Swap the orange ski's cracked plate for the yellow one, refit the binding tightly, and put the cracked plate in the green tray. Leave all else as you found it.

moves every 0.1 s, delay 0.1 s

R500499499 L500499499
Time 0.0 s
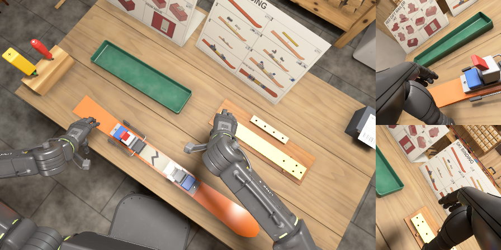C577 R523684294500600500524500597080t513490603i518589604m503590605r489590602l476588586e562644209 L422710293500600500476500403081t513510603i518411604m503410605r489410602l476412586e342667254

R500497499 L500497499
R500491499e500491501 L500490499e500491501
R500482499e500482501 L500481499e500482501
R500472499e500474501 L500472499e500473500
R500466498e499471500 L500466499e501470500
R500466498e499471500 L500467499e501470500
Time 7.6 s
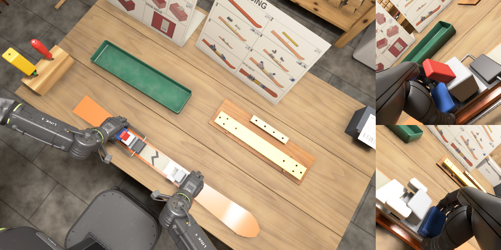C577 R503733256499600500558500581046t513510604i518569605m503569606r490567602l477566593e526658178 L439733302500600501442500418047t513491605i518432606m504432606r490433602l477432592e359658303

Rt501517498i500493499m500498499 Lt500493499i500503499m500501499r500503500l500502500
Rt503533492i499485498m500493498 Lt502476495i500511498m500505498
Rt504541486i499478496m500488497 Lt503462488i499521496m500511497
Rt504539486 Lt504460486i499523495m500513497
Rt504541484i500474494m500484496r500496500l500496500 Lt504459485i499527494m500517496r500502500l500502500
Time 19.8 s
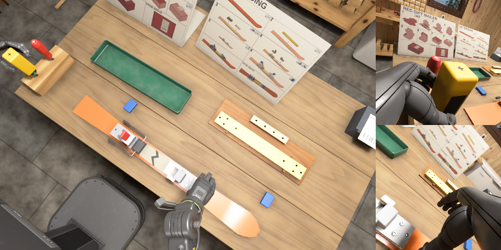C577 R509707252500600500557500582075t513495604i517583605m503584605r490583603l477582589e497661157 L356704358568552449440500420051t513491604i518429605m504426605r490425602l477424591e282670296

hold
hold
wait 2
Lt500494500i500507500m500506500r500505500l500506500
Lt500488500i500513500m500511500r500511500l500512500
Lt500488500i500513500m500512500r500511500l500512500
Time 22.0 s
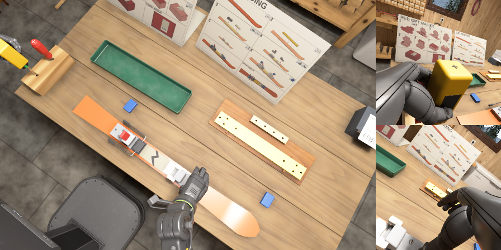C577 R502704259494598519562489578075t513495604i517583605m503584605r490583603l477582589e497662156 L358689357568552449440501420036t513485604i518436605m503436605r489436602l477439592e280669295

R471487524524506510500 L550467489500493500500t501475493
R471487524525506510500 L564480486500491500500t502471491i500518496
R472487524525506510500 L570488485500490500500t503467489i500519495m501509498r501505499
R471487524525506509500 L573492483500489500500t503466488i500520495
R470487524524505509500 L573493483500489499500e525493522
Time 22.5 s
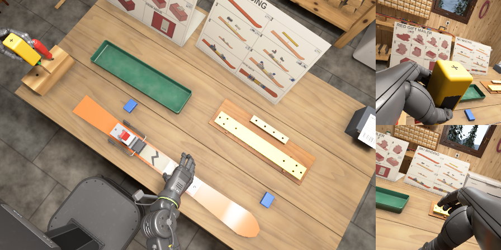C577 R490698271486583554572471564075t513495604i517583605m503584605r490583603l477582589e498663159 L383678352573553457450499414036t512485604i517437605m504436605r489436602l477440592e285667300

R470487524524505509500 L573493482500489499500
R470487524525505510500e507503530 L573493480501489499500
R470488525525506510500e509507534 L573493478501489500500
R470488525525506510500e508509541 L572494475501489500500
R470488525525506510500 L571493472500488500500t504467489i500519495
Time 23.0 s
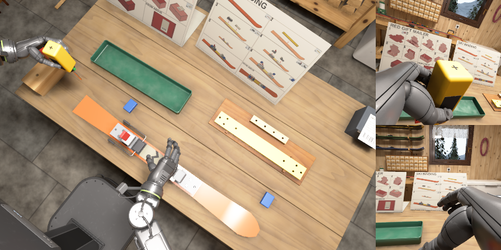C577 R479693282482562577579463548075t513495604i517583605m503584605r490583603l477582589e500664168 L409676346578553468462499407036t512485604i517437605m504436605r490436602l477439592e295663308

R470487525525506509500 L569493468500487499500
R469487525525506509500 L567492464501487499500
R468487526525506509500e497537554 L566492461501486499500e568491522
R468487526525506510500e491547554 L565491459501485499500e574490518
R469488526525506510500e485555553 L565491458501484499500e583487512
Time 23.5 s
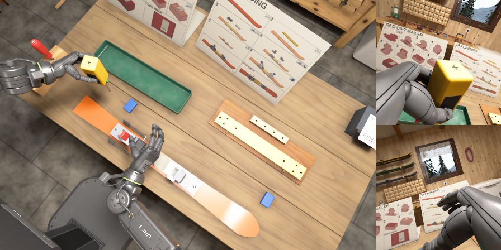C577 R466686294484527595588460526075t513495604i517583605m503584605r490583603l477582589e501676192 L440674332583553483481500402036t512485604i518437605m504436605r490436602l477440592e324658320

R470489526525506510500e477559551 L565491458501483499500e590486504
R475491521521506508500e475556540 L554492465500485500500e579487498
R484494513514504505500e481540524 L534494476500490500500
hold
hold
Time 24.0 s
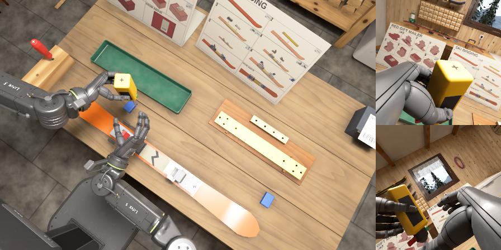C577 R458682302489501599593464511075t513495604i517583605m503584605r490583603l477582589e495693206 L459671320585553498498500400036t512485604i518437605m504436605r490436602l477440592e348653320

hold
hold
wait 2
R500500499 L499499499
L499500500
R500500499
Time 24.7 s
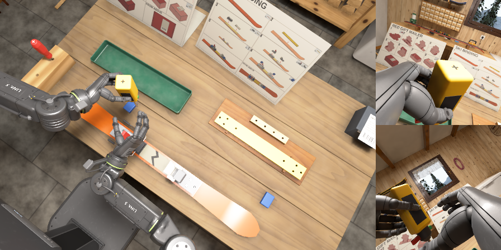C577 R457682303489500599593464510075t513495604i517583605m503584605r490583603l477582589e494695206 L459671320585553499498500400036t512485604i518437605m504436605r490436602l477440592e350653320

hold
hold
Lt504468489
hold
B500499500
B500491500
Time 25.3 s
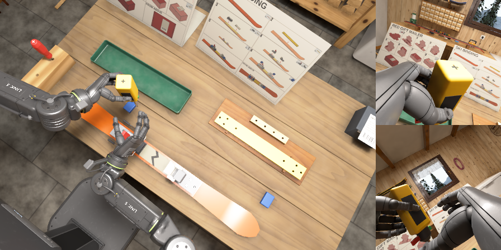C577 R458682303489500599593464510075t513495604i517583605m503584605r490583603l477582589e494695206 L459672320585553499498500400036t513485604i518437605m504436605r490436602l477440592e350653320

B499478500
B498462501
B498450501
B498444500
B498445500
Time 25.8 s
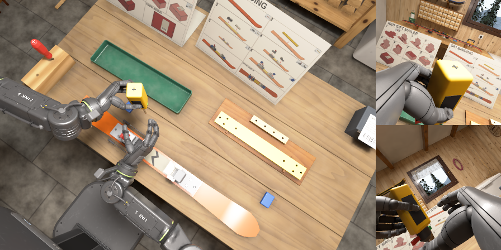C577 R471682292489500599593464510075t513495604i517583605m503584605r490583603l477582589e510695194 L472672310585553499498500400036t513485604i518437605m504436605r490436602l477440592e366653308

B498452500
B498463501
B499479500
hold
hold
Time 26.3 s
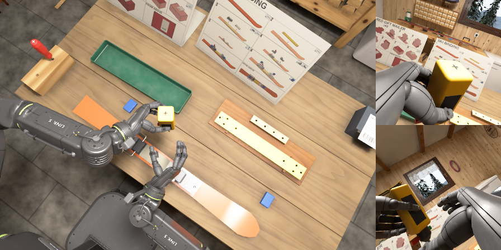C577 R486682280489500599593464510075t513495604i517583605m503584605r490583603l477582589e522695185 L488672298585553499499500400036t513485604i518437605m504436605r490436602l477440592e377654298

hold
hold
hold
hold
hold
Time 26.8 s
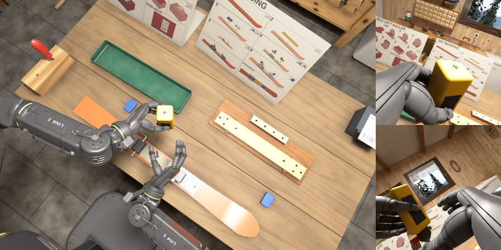C577 R486682281489500599593464510075t513495604i517583605m503584605r490583603l477582589e522695184 L487672299585553499499500400036t513485604i518437605m504436605r490436602l477440592e378653298

hold
R499499520499499500500e492511510
R500498538e483521521
R500499549499499501500e475528528
R499500546e474528526
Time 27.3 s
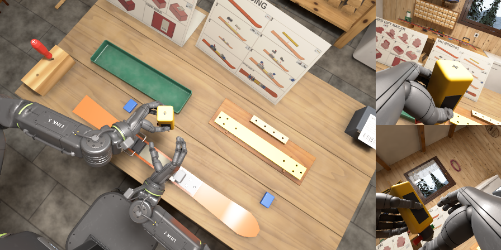C577 R486682288488501599593464511075t513495604i517583605m503584605r490583603l477582589e518700190 L487672299585553499499500400036t513485604i518437605m504436605r490436602l477440592e378654298

R499500531e480520518
hold
hold
hold
hold
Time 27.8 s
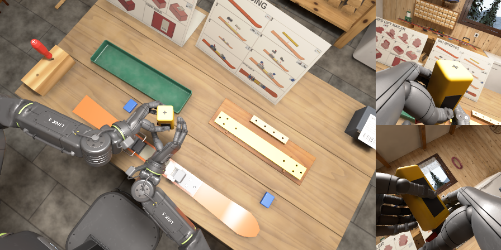C577 R486682298488501599593465512075t513495604i517583605m503584605r490583603l477582589e513705194 L487672299585553499499500400036t513485604i518437605m504436605r490436602l477440592e378653298

hold
Rt502514500i501491500
R499499499t503518500i501487501
Rt502515500i500488501
Rt501509500i500490500
Rt501512499i499487499
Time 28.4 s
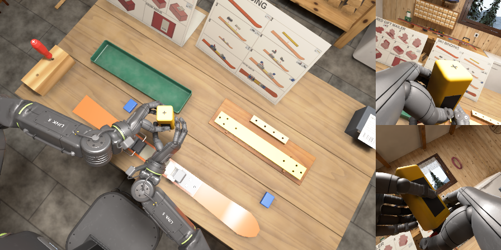C577 R486682298488501599593465512058t515508605i518574606m503584605r490583603l477582589e513705194 L487672299585553499499500400036t513485604i518436605m504436605r490436602l477440592e378653298

Rt502516498
Rt502519497
Rt501511498 Lr500504500l500502500
Rt499505499
Rt498500500
